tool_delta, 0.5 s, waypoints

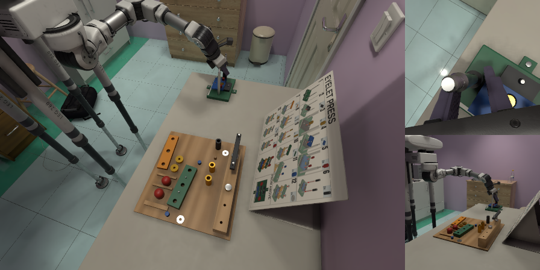R 84 566 800, 44 87 23, 45 0 -89, 30. Base. Camera 639, -4 81 59, 100 5 0

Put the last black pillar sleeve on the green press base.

R550512397500500500500
